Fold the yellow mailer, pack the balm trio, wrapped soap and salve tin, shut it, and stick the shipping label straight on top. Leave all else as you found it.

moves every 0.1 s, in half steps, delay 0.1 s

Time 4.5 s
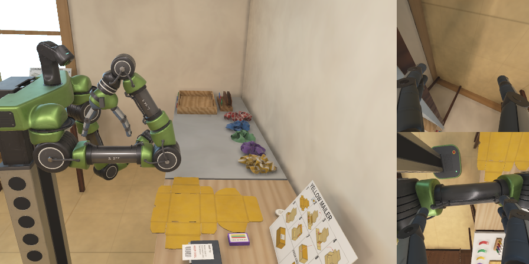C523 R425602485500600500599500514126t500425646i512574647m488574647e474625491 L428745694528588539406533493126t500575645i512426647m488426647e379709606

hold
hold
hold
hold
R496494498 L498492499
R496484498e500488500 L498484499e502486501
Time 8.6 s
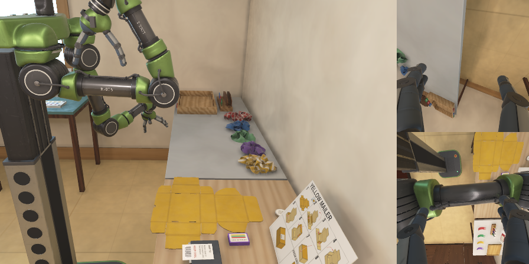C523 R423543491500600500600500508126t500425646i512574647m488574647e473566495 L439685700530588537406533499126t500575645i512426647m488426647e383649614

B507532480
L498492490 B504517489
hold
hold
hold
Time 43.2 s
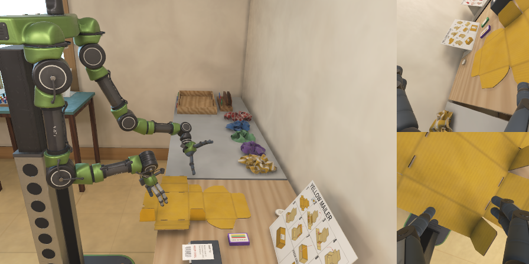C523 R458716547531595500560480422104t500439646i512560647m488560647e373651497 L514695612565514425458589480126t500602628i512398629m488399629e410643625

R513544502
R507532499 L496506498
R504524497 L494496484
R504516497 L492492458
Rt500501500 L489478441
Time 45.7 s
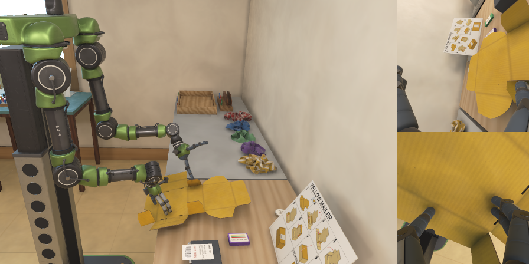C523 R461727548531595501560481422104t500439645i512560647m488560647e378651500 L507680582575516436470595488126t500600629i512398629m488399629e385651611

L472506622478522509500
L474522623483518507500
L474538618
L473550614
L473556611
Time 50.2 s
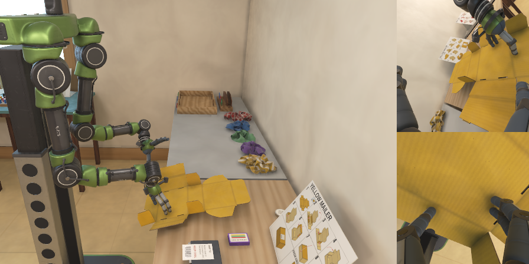C523 R461727548531595501560481422101t500440645i512559647m488558647e378651500 L454689604565514425458588480126t500599629i512398629m488399629e358649597

L533610532500490540500
L540612528501492538500
L541620516501494525500
L538618499501496507500
L522580473
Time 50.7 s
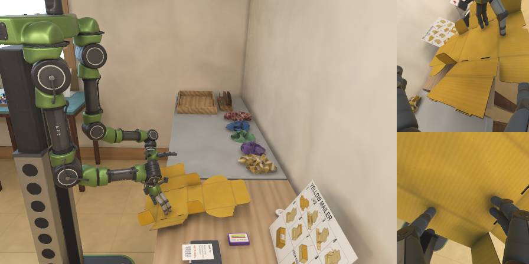C523 R461727548531595501560481422101t500440645i512559647m488558647e378651500 L461713610564528429440576477126t500602627i512398629m488399629e370651606

L505526453504498497500
L488474447507498499500
L480444450513498500500
L476434448520496501500
L478436440526494502500
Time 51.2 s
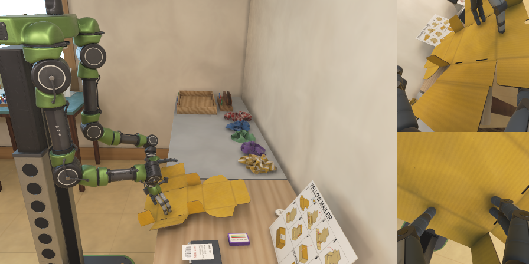C523 R461727548531595501560481422101t500440645i512559647m488558647e378651500 L461715601565531431441578480126t500603627i512398629m488399629e367651606

L482446427530492501500
L488454421533492501500
L492466416531492500500
L495478415526492497500
L502496414517494497500
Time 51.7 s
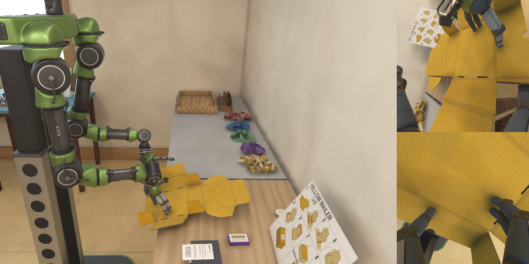C523 R461727548531595501560481422101t500440645i512559647m488558647e378651500 L458706586568547443440580496126t500603627i512398629m488399629e349648605

L506514419510496498500t500501499
L515536427
L520550441
L520552459
L517542475
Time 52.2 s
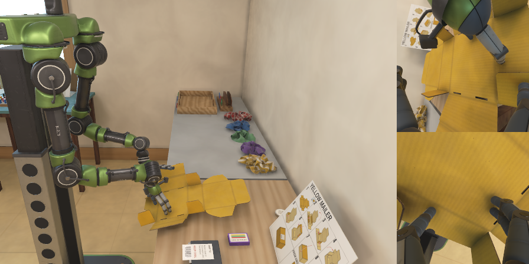C523 R461727548531595501560481422101t500440645i512559647m488558647e378651500 L460711571569550448441581500126t500603627i512398629m488399629e349648615

hold
L504512495
Lt500501499
hold
hold
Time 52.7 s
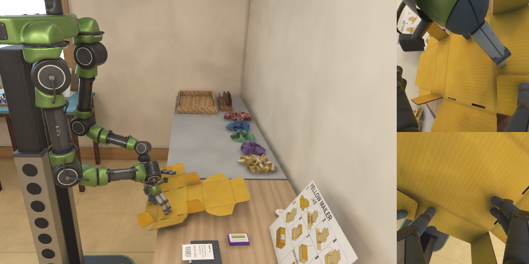C523 R461727548532595499560479422102t500440645i512559647m488559646e378651500 L462715569569551448441581500126t500603627i512398629m488399629e353649615

hold
R499498497i500501500m500501500 L491478518496492498500t500491506i500510505m500510505
R496490498t500499500i500502500m500502500 L481452535495482497500t500487509i500513508m500513508
R495484497t500498500i500503500m500503500 L473432551492474494500t500487509m500513508
R492480498t500498500m500503500 L471424555492472494500t500488509i500511508m500512509
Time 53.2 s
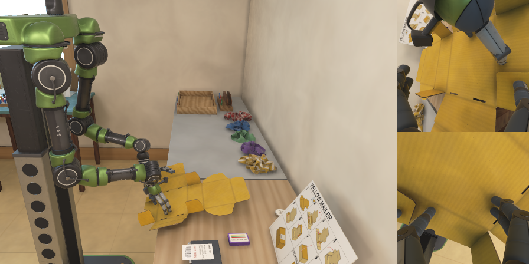C523 R461726548531595500560480422104t500439645i512560647m488560647e378651500 L461711572572550451441580495126t500594633i512407635m488409635e350648615

R489478499t500498500 L468424556491472496500t500488509i500512508m500511508
R491480500500502500500t500498500 L467428553493472496500t500488508i500514509m500512508
R506486501504514497500t500498500 L460460532493476496500t500486506i500514506m500514505
R522494500508528493500t500499500 L454494509495480496500t500485503i500513504m500514503
R536500500512538490500 L448522493498482495500t500488502i500512502m500511502
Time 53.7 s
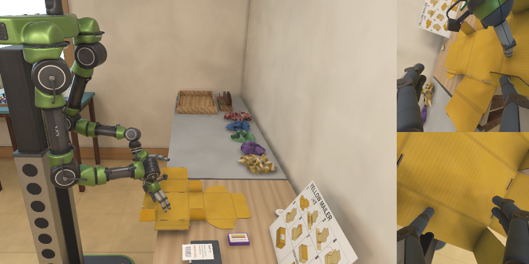C523 R461723548532595500556481420108t500436645i512562647m488562647e376651499 L454698583581546463445581480126t500575645i512425645m488427646e335642613

R541502498513542491500t500501500 L445532484500484496500t500494500i500507500m500506500
R541502498513544491500 L445534484500484496500t500498500i500503500m500501500
R540502500513544491500 L443534484497484496500t500493501i500505501m500506501
R540504500513544491500 L443534484497484496500t500483502i500512502m500513502
R540504500514542489500 L445536484498484495500t500480502i500515503m500516502
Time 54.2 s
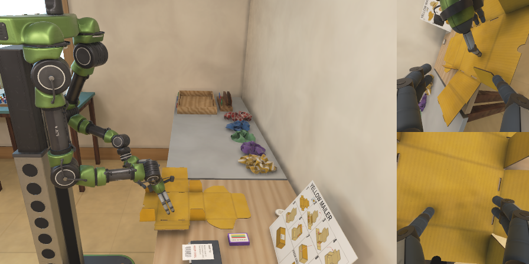C523 R470723548537593498528486405108t500437645i512562647m488562647e376651499 L443704580586543473451583473110t500563646i512436647m488437647e328637626

R540504500512542488500 L453538486499488493500t500505499i500498499m500497499
R538506499512538490500 L463540489500492491500
R538514500508526493500 L480546490500498487500
R531522500 L492552494502504483500
R518530500 L500556496501506480500
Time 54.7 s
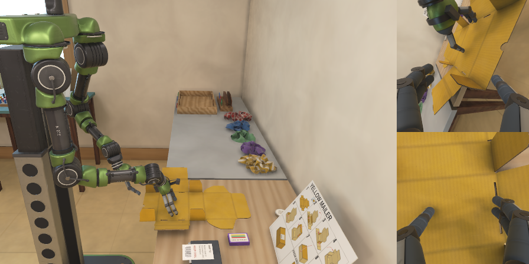C523 R478725548542591494502493400108t500437645i512562647m488562647e378651500 L435713578591537479458586470109t500564646i512437647m488437647e335635645

R503530499 L506552496502508481500
R495528497 L526532497
L547506500501502494500
L553474501498494499500
L547452503497488501500
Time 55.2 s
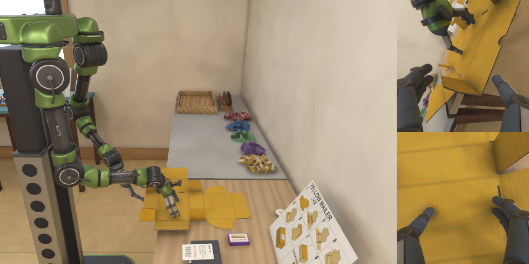C523 R480726548544590497501496400108t500437645i512562647m488562646e380651501 L440720577593528476466590472111t500565646i512437646m488437647e339639640

Rt500499501 L540436504496484503500
L540432504495482502500
L547434505495480502500t500496501
Rm500499501 L556440503495478502500t500494502
L567448504495478502500t500492502
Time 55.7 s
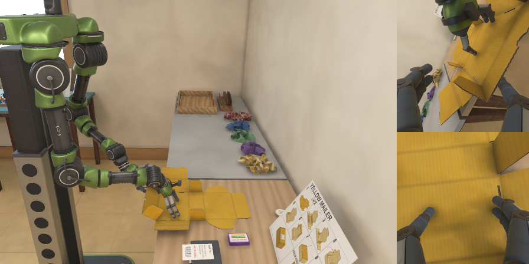C523 R480726548544590497501496400107t500437646i512562647m488562646e380651501 L448708579595529486468588466117t500570644i512437646m488437647e337639637

L572460504496480500500
L556474503496484498500t500491502
Rt500498500m500499501 Lt500491503
L517494502t500491503
Lt500491503
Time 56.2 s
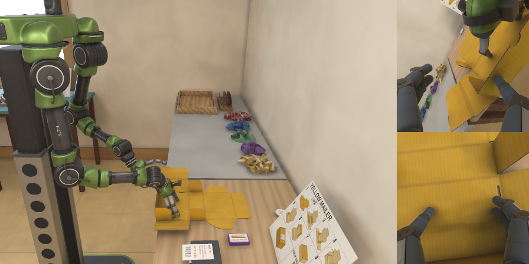C523 R480726548544590497501496400108t500437646i512562647m488562646e380651501 L457701579595530496471587460113t500567645i512437646m488437647e340642632

Lt500492502
hold
hold
L487498505493486505500t500492500i500509500m500508500
L467498508485474513500t500489499i500513500m500512500
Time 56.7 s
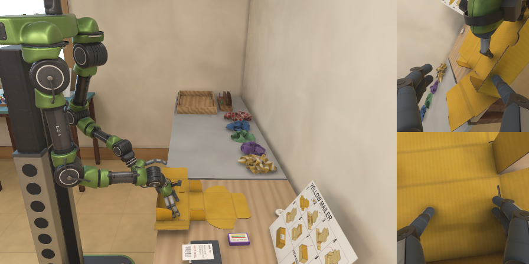C523 R480726548544590497501496400108t500437646i512562647m488562647e380651501 L457701580595530496471587460110t500564646i512437646m488437647e340642632

L451500514481464517500t500490499i500513500m500512500
L448500515478460518500t500489500i500512500m500512500
L458496517477462520500t500487500i500513500m500512500
L472492517475464524500t500487500i500512500m500512500
Rt500498500 L487490518473468527500t500502500i500512500m500512500
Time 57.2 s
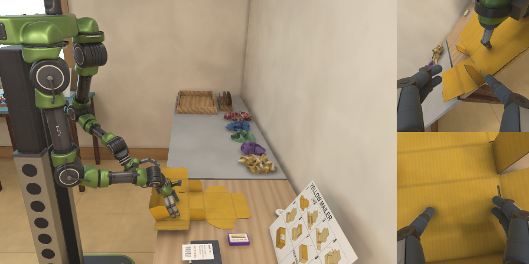C523 R480726548544590497501496400108t500437646i512562647m488562647e380651501 L448701583589543514473576441074t500547645i512456646m488455647e341640640

L496488518473470529500i500512500m500512500
L500486518473470529500i500512500m500512500
L500484518471470528500t500496500i500501500m500501500
L502484519471472528500t500483499i500504499m500505499
L501486521470472530500t500493500i500504500m500505500
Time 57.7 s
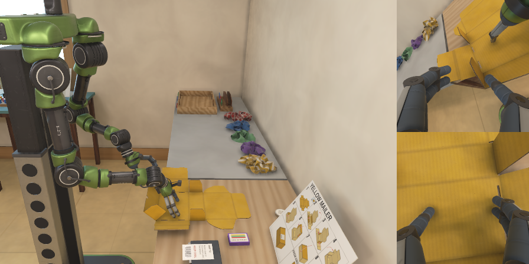C523 R480726548544590497501496400108t500437646i512562647m488562647e380651501 L446699587574563522475556421062t500548646i512469647m488468647e338640635

L501486521472472531500t500490500m500505500
L504486520473472529500t500488500m500504500
Rt500497500 L518488518473472529500t500488500
L538492514473474527500t500495499i500505499m500506499
L576498508474476525500t500486496i500513497m500513497
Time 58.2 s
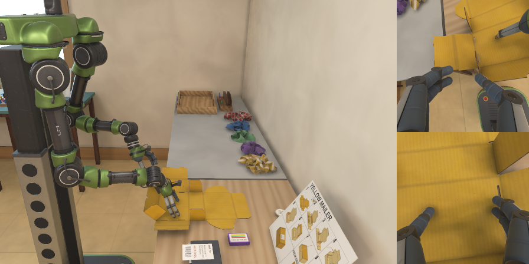C523 R480726548544590497501496400108t500437646i512562647m488562647e380651501 L446696591555581520483534407039t500530645i512474646m488474646e336642624

Rt500497499 L611504501476478522500t500496500i500502500m500502500
L638508496477480520500t500489498i500505499m500505499
L647508496477480520500t500504502i500492502m500492502
L649508495477482520500i500494501m500494501
Rt500498500 L648508497477482520500
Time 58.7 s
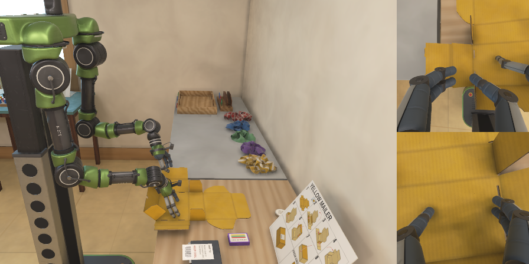C523 R480726548544590496501495400108t500437645i512562647m488562647e380651501 L470697590538592511494515401027t500523644i512478646m488478646e361650612

Rm500501500 L647512496477482520500
L641520493480484519500
L629540491485488517500
L611560492493494514500
L573570491497498510500
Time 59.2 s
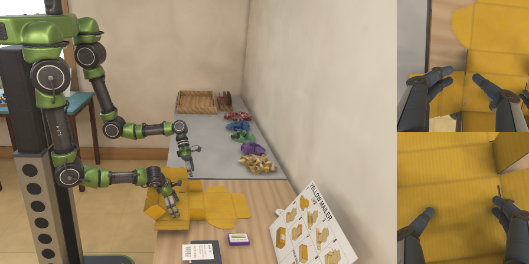C523 R480726548543590496501496400108t500437645i512562647m488562646e380651501 L499702589524597501504500400035t500527645i512474646m488474646e396649609

L539570492
L514568494
L505566494
L505566494
L505562494
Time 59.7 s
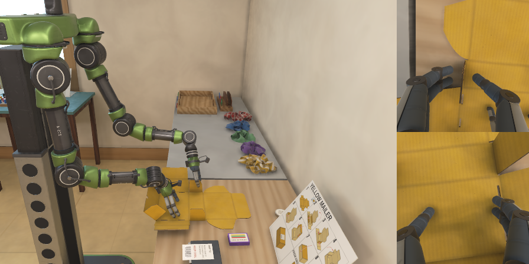C523 R480726548543590496501496400108t500437645i512562647m488562646e380651501 L506717587521598501505500400035t500527645i512474646m488474646e409645609

L502544496
L501524498
hold
hold
Rt500497501
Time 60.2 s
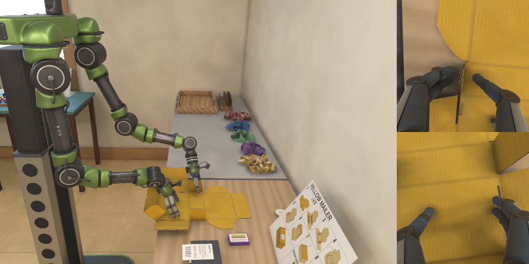C523 R480726548543590496501496400108t500437645i512562647m488562646e380651501 L507724586521598501505500400035t500527645i512474646m488474646e412644608

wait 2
Rt500497500
Rm500501501 L502502501
Rt500501500i500498500m500498501
Rt500505501i500494501m500494501
Rt500510501i500491501m500490501
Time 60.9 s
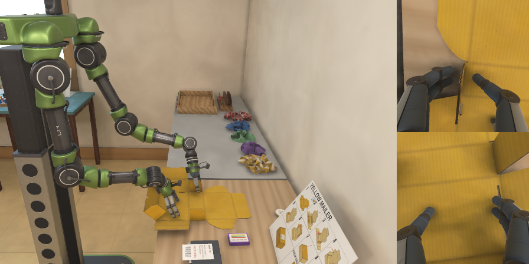C523 R480726548543590497501496400107t500437646i512561647m488562647e380651500 L507724586521598501505500400035t500527645i512474646m488474646e412644608

Ri500493501m500491501
Rt500507501i500498500m500493501
Rt500506501i500503500m500494502
Rt500503501i500505500m500496502 Lt500495500i500505500m500505500
Rt500502501
Rt500501500i500504499m500497501
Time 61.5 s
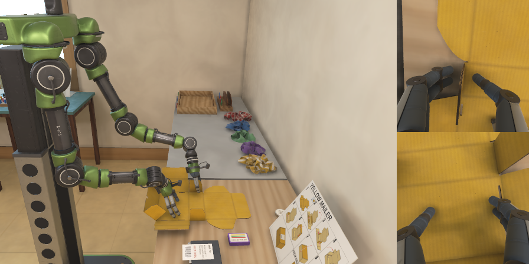C523 R480726548543590497501496400104t500438645i512556648m488563646e380651501 L507724587521598501505500400034t500526645i512475646m488475646e412644608

Lt500495500i500505500m500505500
Rt500501500 Lt500495500i500504500m500504500
Rt500501501m500498501 Li500505500m500504500
Ri500501500 Lt500495500i500505500m500505500
Rt500500501 Lt500495500i500505500
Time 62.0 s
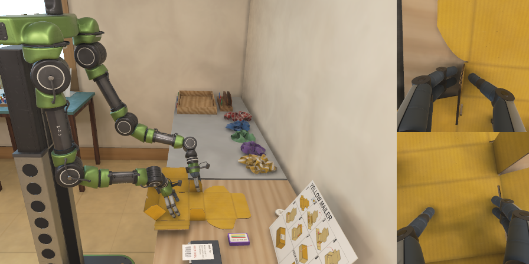C523 R480726548543590496501496400107t500437645i512560647m488563646e380651501 L507724587521598501505500400019t500518645i512482646m488482646e412644608

Rm500499501 Lt500495500i500505500m500505500
Lt500495500i500505500m500505500
Lt500495500i500505500m500505500
Lt500495500i500505500m500505500
Lt500495500i500505500m500505500
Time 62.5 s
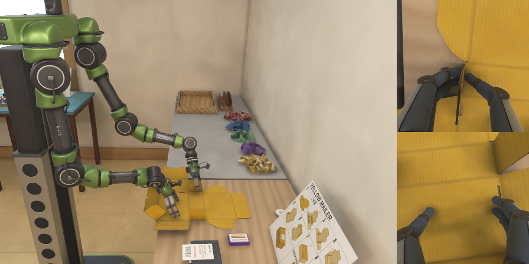C523 R480726548543590496501496400107t500437645i512561647m488562646e380651501 L507724586521598501505500400005t500511645i512489647m488489647e412644608

Lt500498500i500505500m500505500
Li500501499m500501499
Lt500489494i500508496m500508496
Lt500479488i500515492m500514492
Lt500474483i500521489m500520489
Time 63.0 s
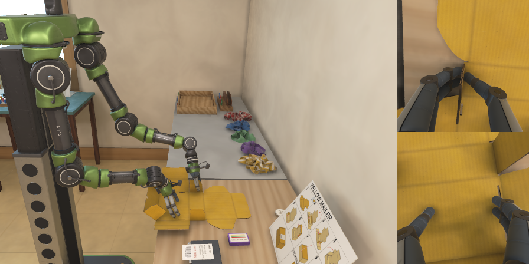C523 R480726548543590496501496400107t500437645i512561647m488562646e380651501 L507724587521598501505500400000t500508646i512492647m488492646e412644608

L496490500t500476485m500519490
L484472497500500496500
L470458497501500489500t500477486
L456454494500500482500
L447458494500500473500
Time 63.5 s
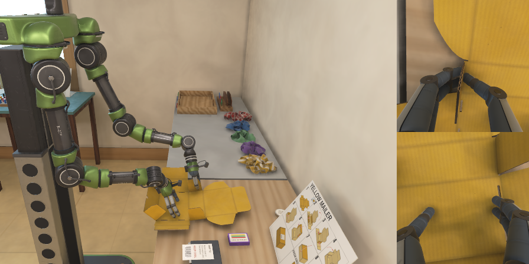C523 R480726548543590497501496400107t500437645i512561647m488562646e380651500 L505721586524597501505500400000t500506644i512493646m488492646e408646608

L443468494500500464500
L444478495501500456500m500521489
L448488497503500453500
R494526495495502502500 L455494496501502452500
L464500496502502450500
